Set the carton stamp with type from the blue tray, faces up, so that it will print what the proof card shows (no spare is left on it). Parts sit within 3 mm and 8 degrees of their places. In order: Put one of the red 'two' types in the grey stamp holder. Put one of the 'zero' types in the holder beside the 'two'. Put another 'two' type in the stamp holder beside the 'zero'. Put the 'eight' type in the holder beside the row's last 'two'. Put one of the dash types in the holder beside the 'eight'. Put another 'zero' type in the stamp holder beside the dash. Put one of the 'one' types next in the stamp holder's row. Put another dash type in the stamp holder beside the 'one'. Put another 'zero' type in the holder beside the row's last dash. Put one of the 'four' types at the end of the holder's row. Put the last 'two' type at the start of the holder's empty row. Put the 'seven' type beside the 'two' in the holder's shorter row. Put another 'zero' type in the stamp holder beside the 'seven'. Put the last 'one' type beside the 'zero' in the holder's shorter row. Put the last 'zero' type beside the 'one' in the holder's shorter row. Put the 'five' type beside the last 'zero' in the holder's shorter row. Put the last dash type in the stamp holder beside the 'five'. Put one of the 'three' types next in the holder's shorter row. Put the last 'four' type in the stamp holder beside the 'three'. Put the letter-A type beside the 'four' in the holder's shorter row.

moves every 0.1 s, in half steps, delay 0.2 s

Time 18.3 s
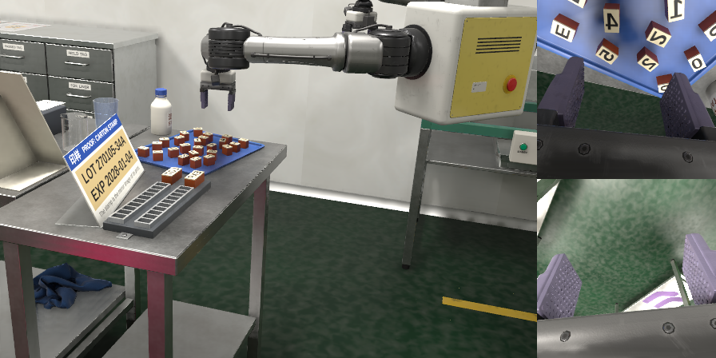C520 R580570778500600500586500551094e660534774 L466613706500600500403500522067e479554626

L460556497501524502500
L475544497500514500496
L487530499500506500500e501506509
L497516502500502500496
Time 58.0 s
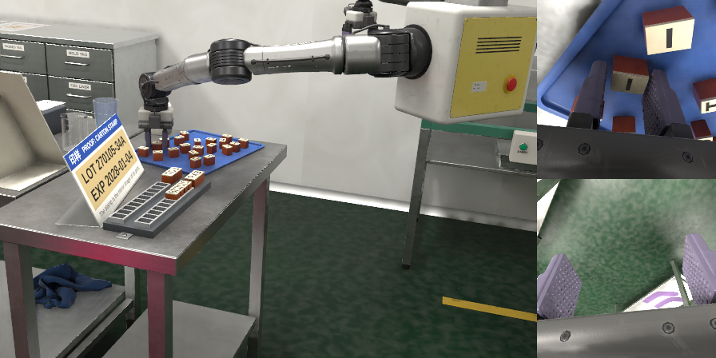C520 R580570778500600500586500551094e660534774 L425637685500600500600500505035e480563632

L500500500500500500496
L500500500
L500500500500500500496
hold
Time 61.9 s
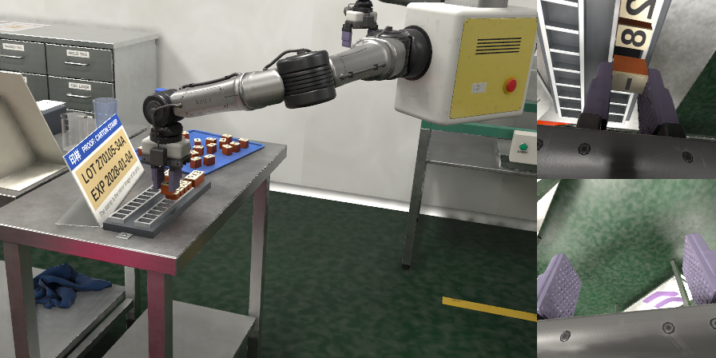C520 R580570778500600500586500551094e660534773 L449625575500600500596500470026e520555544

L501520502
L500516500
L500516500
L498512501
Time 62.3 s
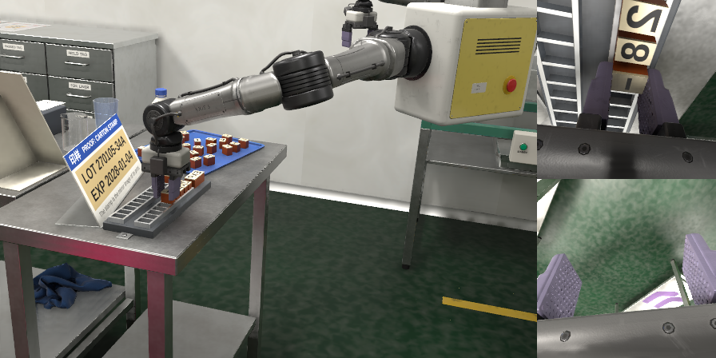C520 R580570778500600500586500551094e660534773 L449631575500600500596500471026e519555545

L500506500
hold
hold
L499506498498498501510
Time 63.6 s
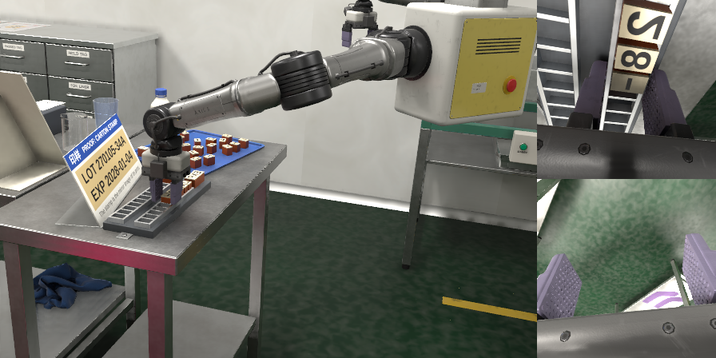C520 R580569778500600500586500551094e660534773 L449632575500600500596500471035e518556546

L491470614500530500500e460500530
L491486636500546500500e445500544
L490498638500558500500e435504557
L490498638500566500500
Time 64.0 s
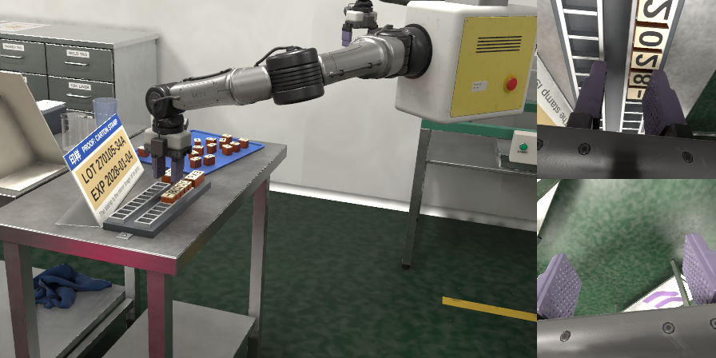C520 R580570778500600500586500551094e660533774 L448624591500600500590500457035e515554548

L491500640502570499500
L491500640502572499500
L490500638500570500500
L490500638500570500500
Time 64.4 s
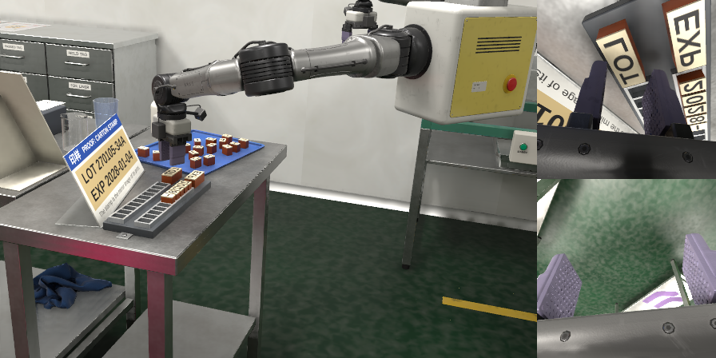C520 R579570778500600500586500551094e660534774 L446624620500600500561500420035e501554561

L491500640500570500500
L490498638501570502500
L490500638501570502500
L492500637500570500500e461498619
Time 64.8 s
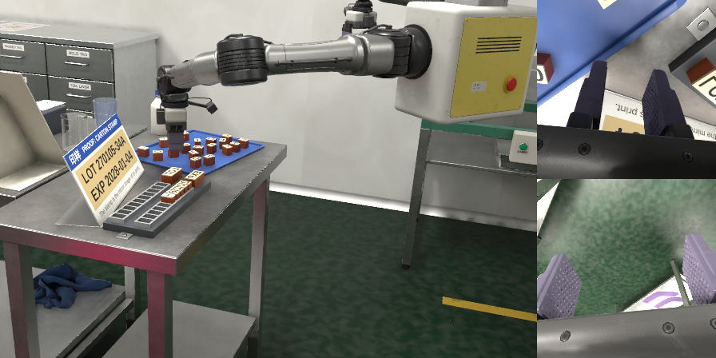C520 R579570778500600500586500551094e660534774 L444624648500600499514499401035e488554581

L492500637500570500500e468496626
L491498640501570502500e477498630
L491504636500564500500e489508630
L492510630500556500500e497514634
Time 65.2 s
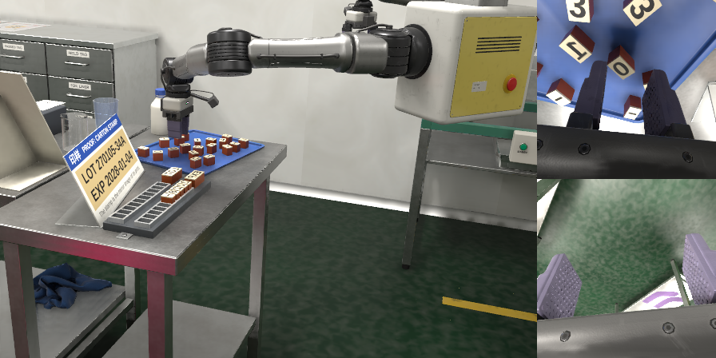C520 R579570778500600500586500551094e660534774 L442624677500600499465500406035e480554605

L493522606500540500500e507518609
L496534566501524502500e506524577
L498534527501510502500e504518540
L499520506
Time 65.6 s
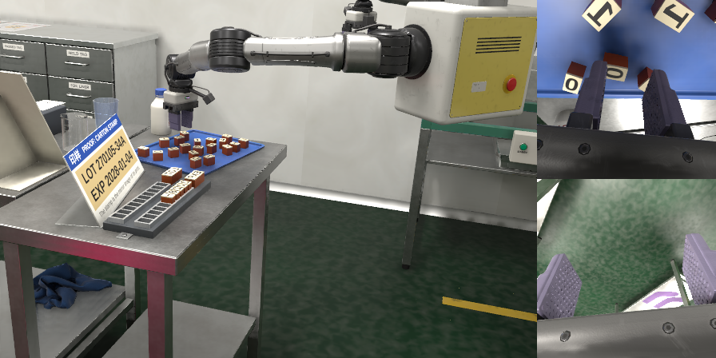C520 R579569778500600500586500551094e660534774 L440627701500600500435500424035e479556631

hold
L497500499500500500500
hold
hold
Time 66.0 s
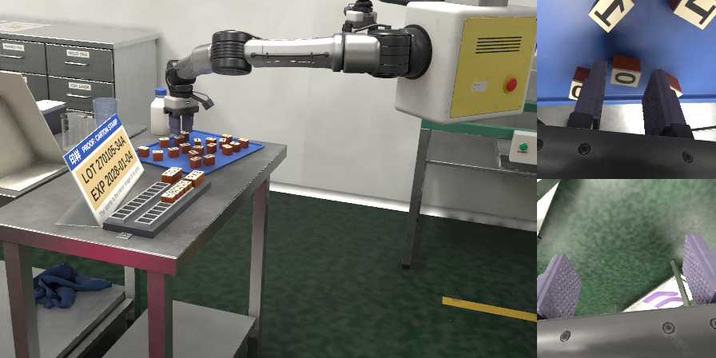C520 R579569778500600500586500551094e660534774 L440630703500600500433500426035e480558636

L500514500
L500528500
L502534499
L502526499
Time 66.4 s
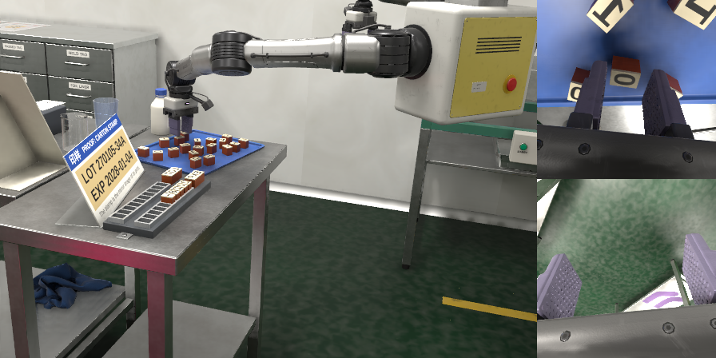C520 R579570778500600500586500551094e660534774 L440631703500600500433500426035e480559637

L500514500
hold
L498500501
hold
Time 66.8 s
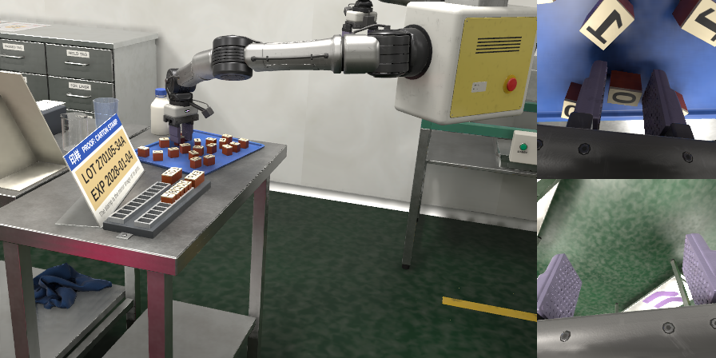C520 R580570778500600500586500551094e660534774 L440637703500600500433500426035e481562638

L500500500500500500496
hold
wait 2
L500500500500500500496
hold
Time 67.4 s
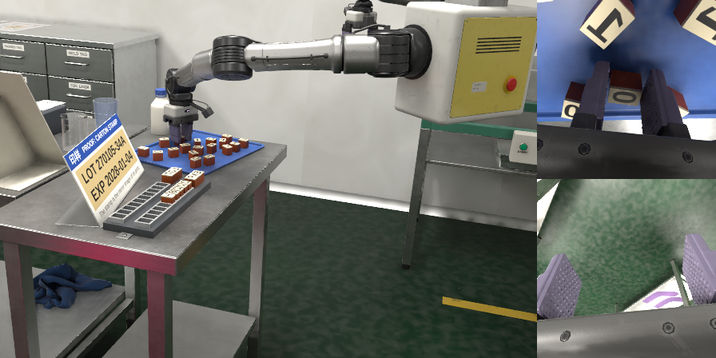C520 R580570778500600500586500551094e660534774 L440637703500600500433500426031e481562638

L500500500500500500496
hold
L500500500500500500496
L500498500
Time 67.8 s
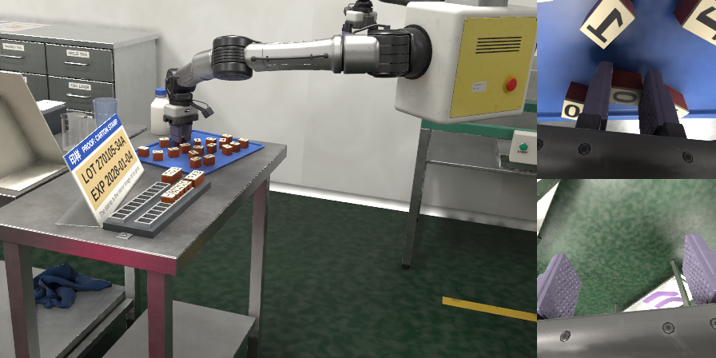C520 R580570778500600500586500551094e660534774 L440637703500600500433500426027e481562638

L500492500
L500474500
L500454496
L501440483
L501438460500504500500
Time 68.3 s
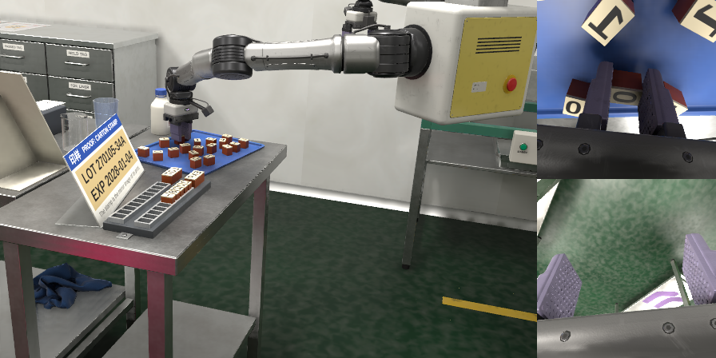C520 R580570778500600500586500551094e660534774 L440635703500600500433500426026e480561637

L504454420500512500500
L505474384499518498500e499478378
L507492364499526498500e505484372
L508498363499532498500
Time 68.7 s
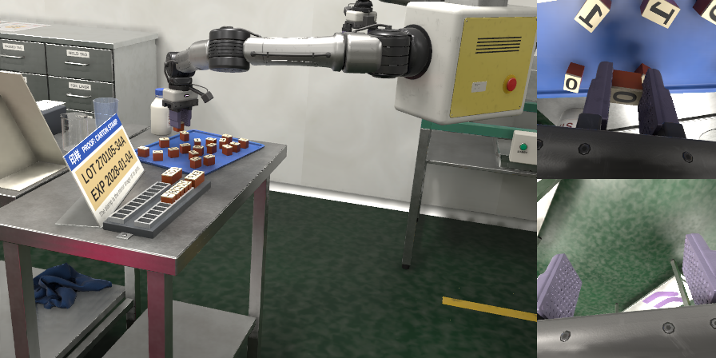C520 R579569778500600500586500551094e661534774 L440623695499600500430499429026e479555626

L509502364500536500500
L507500364500538500500
L507502364499538498500
L507500364499538498500
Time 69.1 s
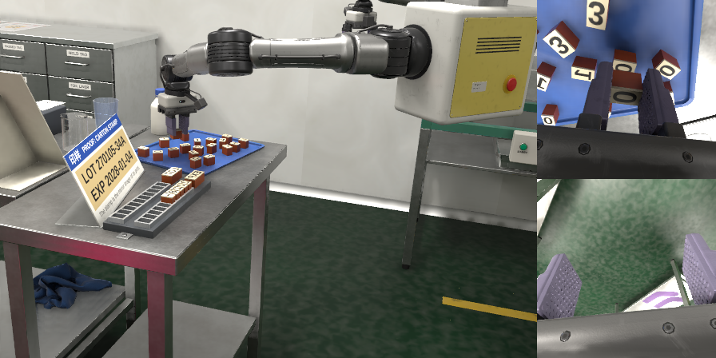C520 R580570778500600500586500551094e661534774 L442622667499600500416499445026e482553599

L508500363500538500500
L508500363500538500500
L507502364500536500500e563504409
L507502364500536500500e562508419
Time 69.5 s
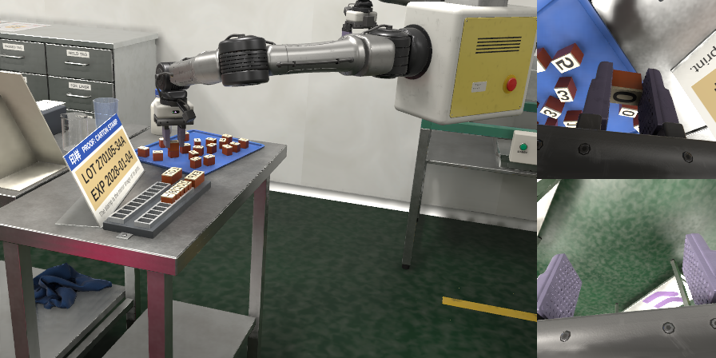C520 R579569778500600500586500551094e661534774 L443622639500600500405500470026e491554576

L507500364500538500500e564508425
L508500363500538500500e567502430
L507500364498538501500e565498438
L508500365498536501500e561502447
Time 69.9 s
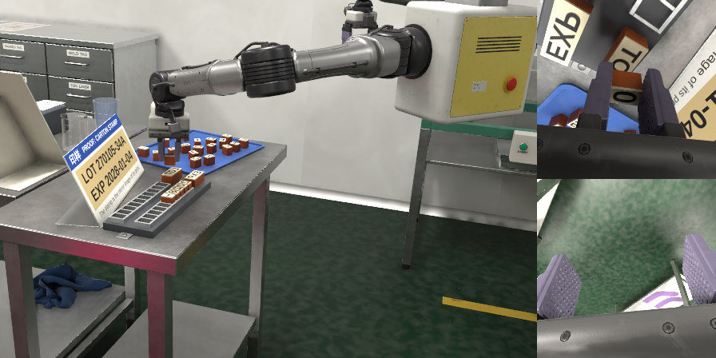C520 R580569778500600500586500551094e661533774 L445622611500600501400500496026e504554558

L506504371499532498500
L507508380500526500500
L504516408498518501500
L503520441498510501500
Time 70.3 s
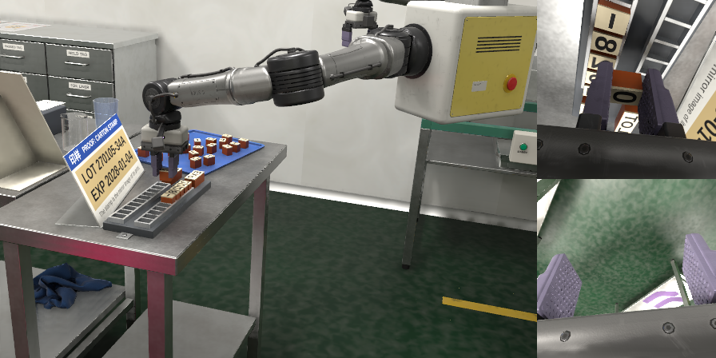C520 R580569778500600500586500551094e661533774 L446622586500600500402500518026e517555547

L501514476
L500506493
hold
hold
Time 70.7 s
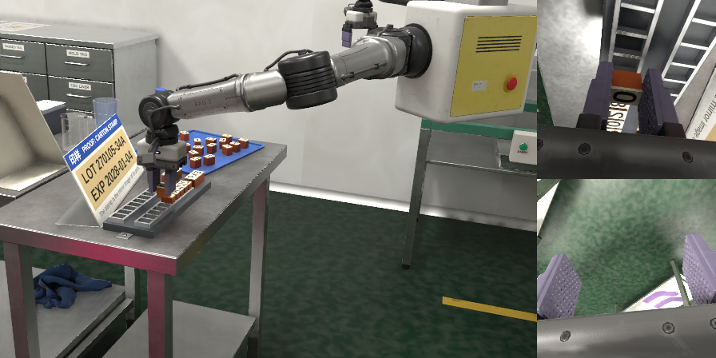C520 R580570778500600500586500551094e661533774 L447625569500600500404500529026e521555544

L499512503
L499526503
L498528501
L500522500
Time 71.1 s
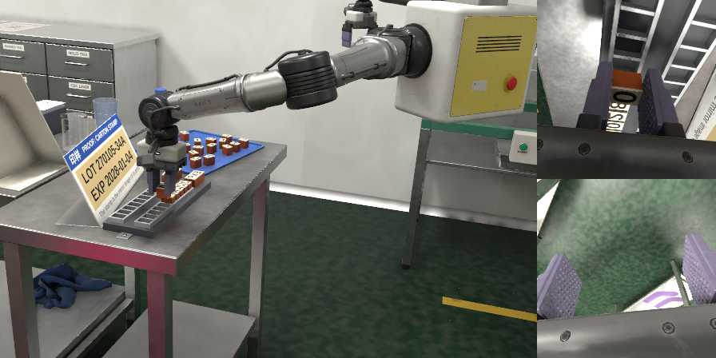C520 R580570778500600500586500551094e661533774 L447626569500600500404500529026e521555544

L500518500
L500516500
L500512500e498510501
L500510500
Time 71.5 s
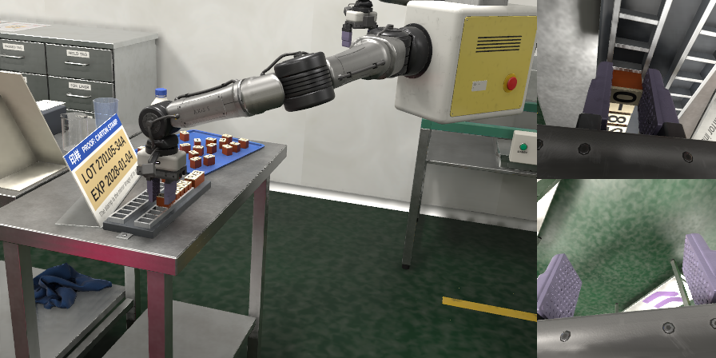C520 R580570778500600500586500551094e661533774 L447631569500600500404500529026e520556545

hold
hold
hold
L500504500500500500510
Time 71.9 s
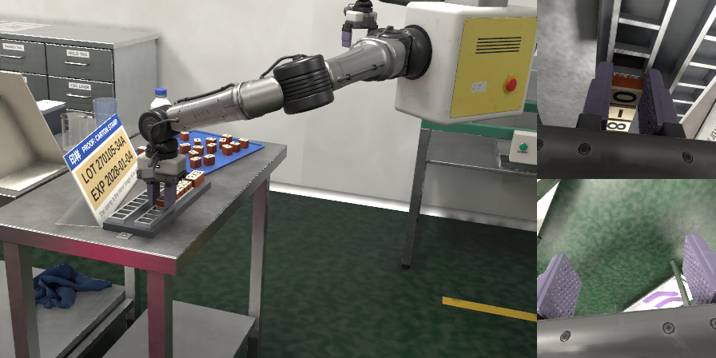C520 R579570778500600500586500551094e660534774 L447633569500600500404500529026e519557545

L500504500500500500509
hold
hold
L500496500
L498476501
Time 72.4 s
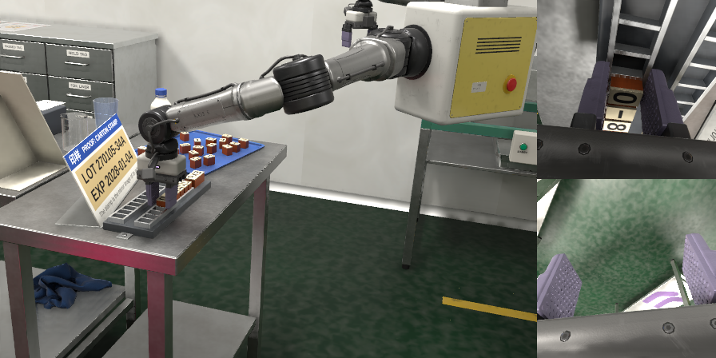C520 R579570778500600500586500551094e660534774 L447633569500600500404500529036e519557545

L500458507
L499454543500496500500
L499464581500490500500
L497478615500484500500e465500527
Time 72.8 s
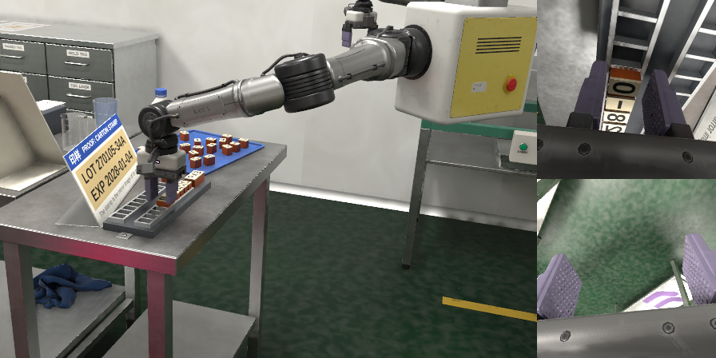C520 R580570778500600500586500551094e660534774 L447629570500600500404500529035e520556545

L497490627500478500500e451506538
L496498630500474500500
L498502629500470500500
L496498630502470499500
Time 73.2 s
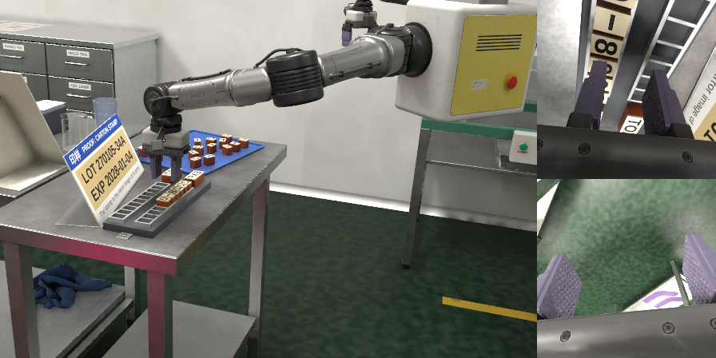C520 R580569778500600500586500551094e661533774 L446624590499600500402499519035e514555549

L496500630502470499500
L496500630500470500500
L496500630500468500500
L496500630500468500500
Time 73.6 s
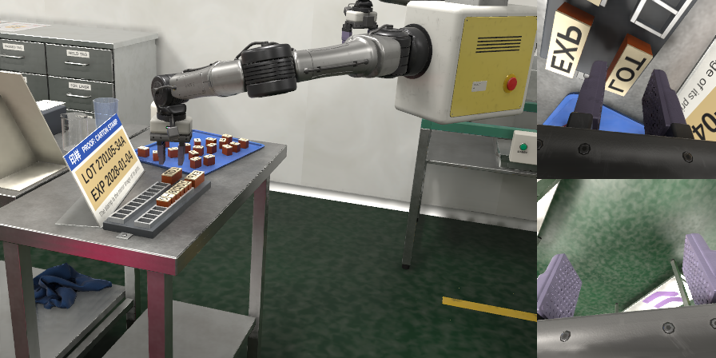C520 R579569778500600500586500551094e660533774 L446624617500600500400500498035e501554561

L496500630500468500500
L496498630500470500500
L496498630502470499500
L498500629502470499500
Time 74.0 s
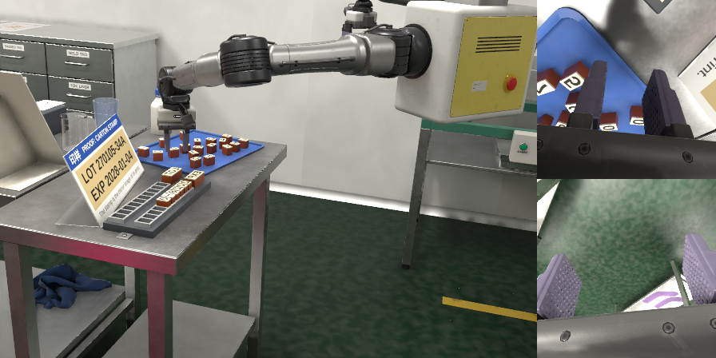C520 R579570778500600500586500551094e660534774 L445624644500600499403500476035e489554579

L498502629501470502500e467498613
L496510623501474502500e473496616
L496516611501480502500
L498528577500488500500
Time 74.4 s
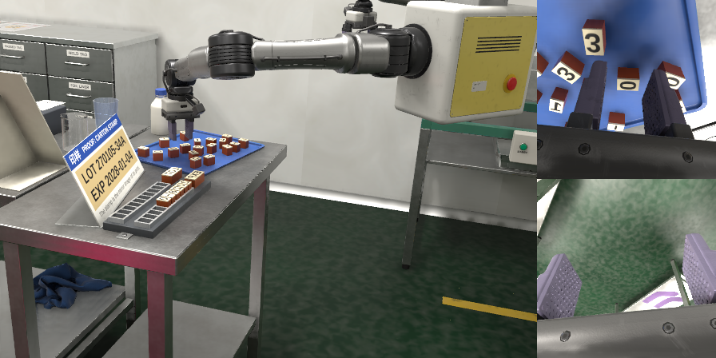C520 R579570778500600500586500551094e660533774 L445624670500600500410500456035e481554601

L501534539500494500500
L500526512
hold
hold
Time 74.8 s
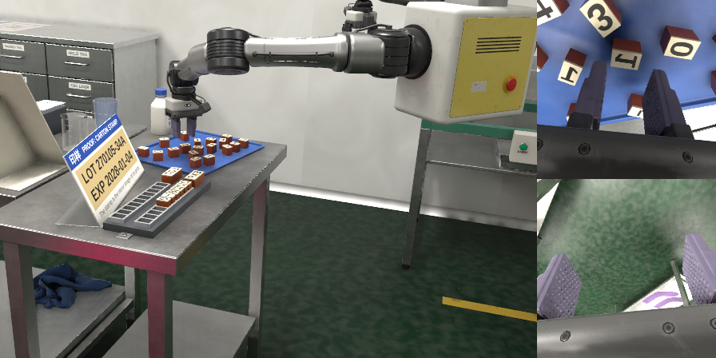C520 R579569778500600500586500551094e660534774 L444629687500600500416500446035e479555618

hold
hold
L500514500
L500528500500502500500
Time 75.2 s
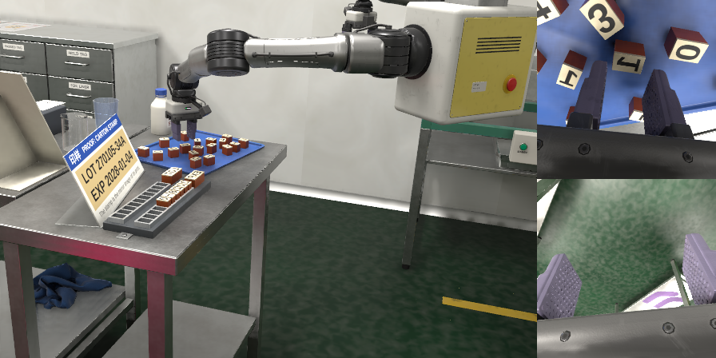C520 R579569778500600500586500551094e660534774 L444630688500600500416500446035e479556619

L501534502
L501526502
L500514500
hold
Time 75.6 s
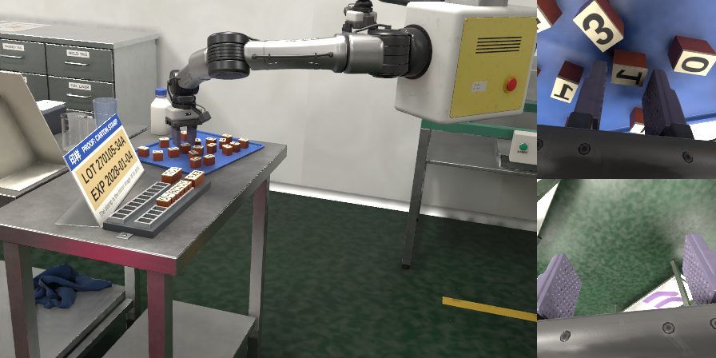C520 R580570778500600500586500551094e660534774 L444635688500600500415500447035e479558620

hold
hold
L500500500500500500496
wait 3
L500500500500500500496
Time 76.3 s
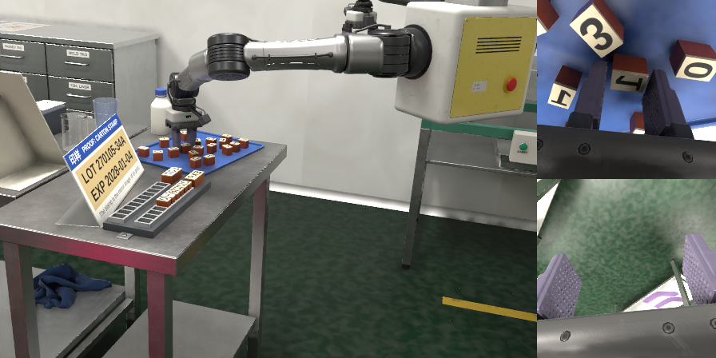C520 R580570778500600500586500551094e660534774 L444637688500600500415500447035e479558621

L500500500500500500496
L500500500500500500496
L500500500500500500496
hold
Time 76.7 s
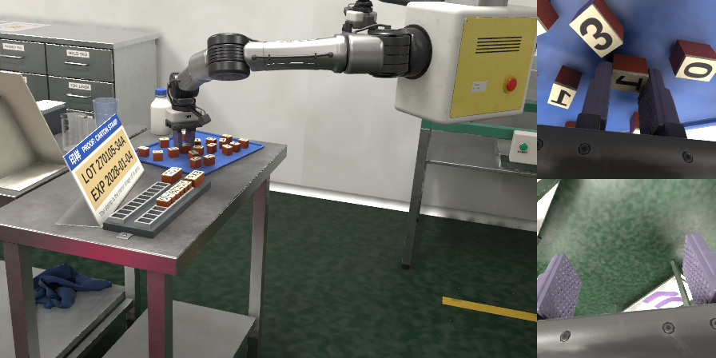C520 R580570778500600500586500551094e660534774 L444637688500600500415500447027e479558621

L500500500500500500496
hold
L500498500
L500492500
L500476500
L499458498
L500442488500498500500
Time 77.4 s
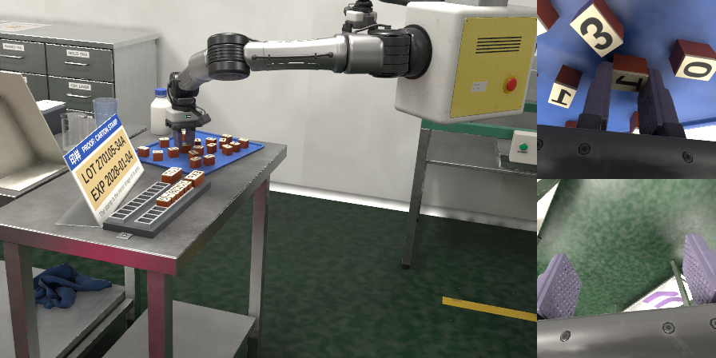C520 R580570778500600500586500551094e660534774 L444636688500600500415500447026e479558620

L500438469500492500500
L501452431500480500500
L501472396499466498500
L501488374499448498500
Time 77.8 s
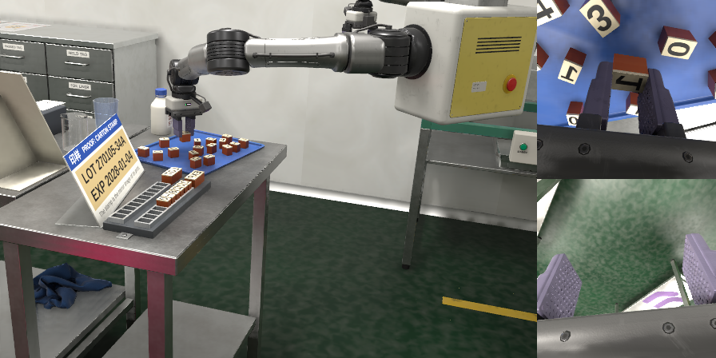C520 R579569778500600500586500551094e660534774 L444626685499600500416500445026e479555615

L502498371499434498500
L502502371500426500500
L502502371500424500500
L502500371500424500500
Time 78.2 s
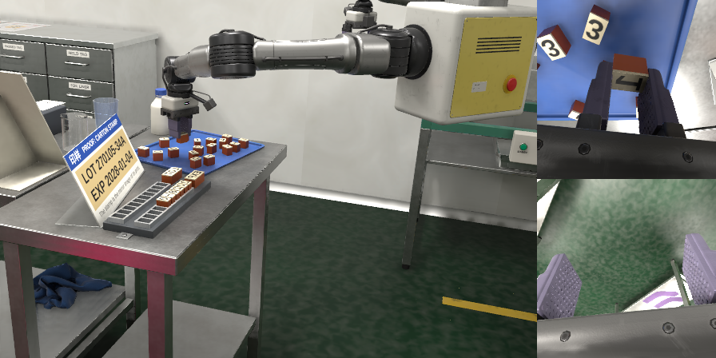C520 R580570778500600500586500551094e660534774 L444622662500600500439500420026e483554593

L502500371499424498500e551506409
L500500372499424498500e557508415
L500500372500422500500e560508418
L500500372500422500500e559506428
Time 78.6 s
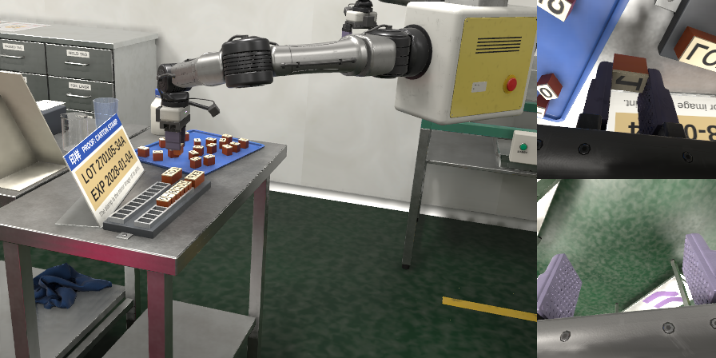C520 R580570778500600500586500551094e661534774 L445622635500600500489500401026e493554573

L502502371500422500500e561504431
L502500371500424500500e561504438
L501500370500424500500e558504445
L500500372500424500500e554504454
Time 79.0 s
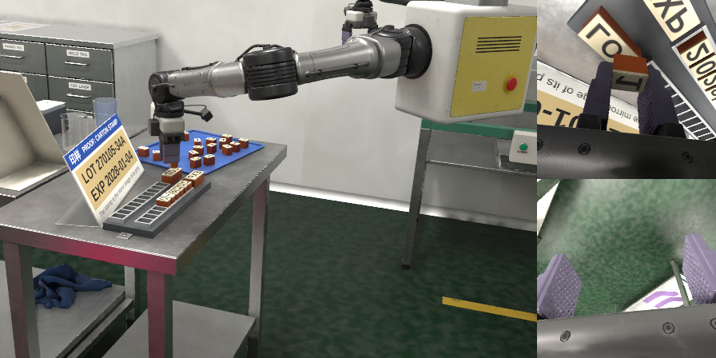C520 R580569778500600500586500551094e661534774 L445622609500600500543500410026e505555557

L501502374499426498500e549508462
L500502380500436500500
L501510388498448501500
L502514416498466501500
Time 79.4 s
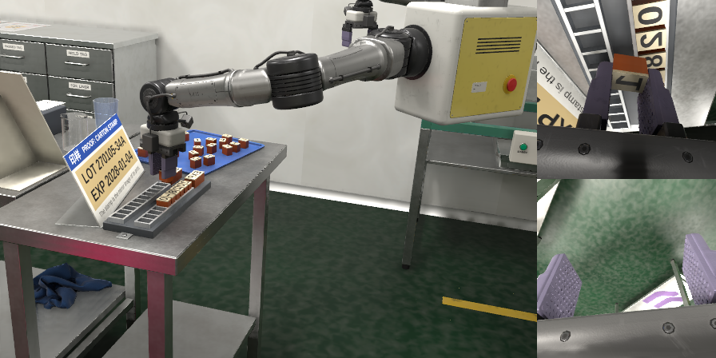C520 R579569778500600500586500551094e660533774 L445622583500600500584500445026e516556547

L501520450500482500500
L499514479500494500500
L499506494
hold
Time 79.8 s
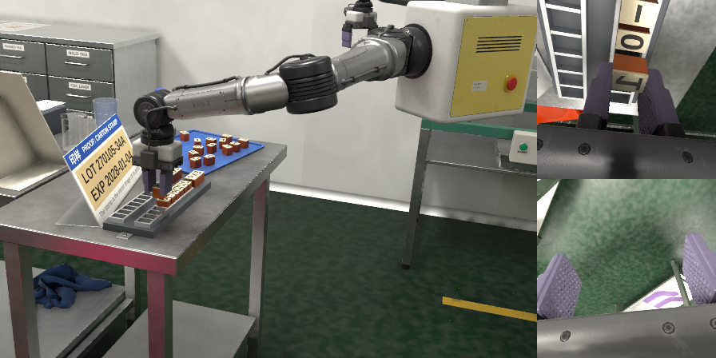C520 R580570778500600500586500551094e661534774 L446625565500600500595500470026e522557544

hold
L501512502
L500524500
L500526500500498500500
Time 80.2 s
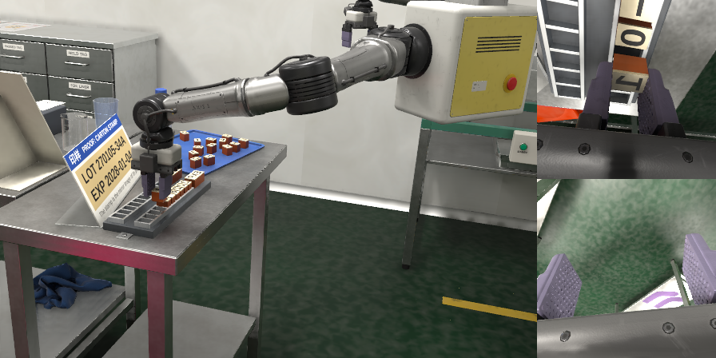C520 R580570778500600500586500551094e661533774 L445625564500600500596500470026e522557544

L500522500
L500518500
L500516500
L500512500
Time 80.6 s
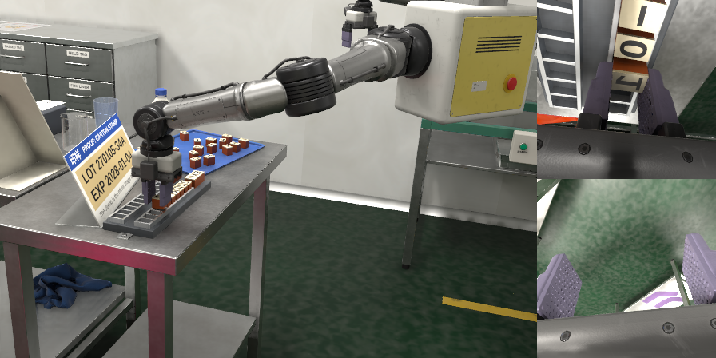C520 R580570778500600500586500551094e661533774 L446630564500600500596500471026e521558544

L500510500
hold
hold
hold
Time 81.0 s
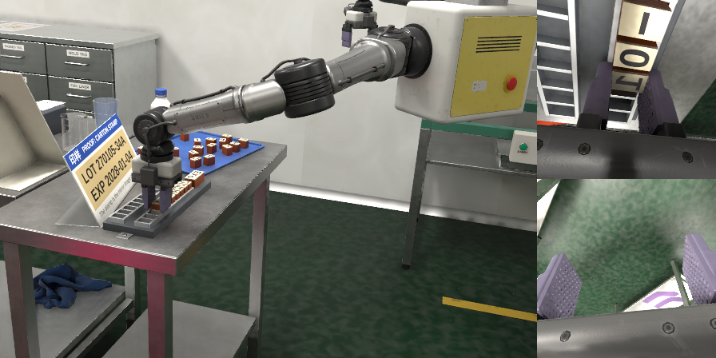C520 R580570778500600500586500551094e661533774 L445633564500600500596500471026e520559545

L500502500500500500510
L500502500500500500509
hold
hold
L500488500
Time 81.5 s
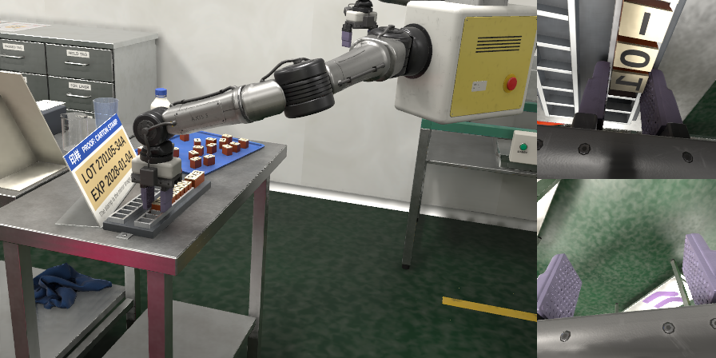C520 R580570778500600500586500551094e661534774 L445633564500600500596500471035e520559545

L501468502e506496494
L497456525500506500500e505494497
L493458564500516500500
L487468603500530500500
